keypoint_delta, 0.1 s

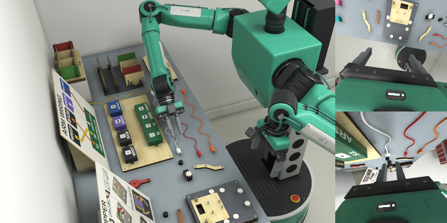R -28 1074 1061, 25 64 -73, 95 -1 32, 25. L 245 882 743, -13 99 -4, -31 0 95, 110. Base. Camera 1143, -4 67 74, 100 6 0

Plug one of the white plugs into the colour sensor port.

R501503497 L500500500
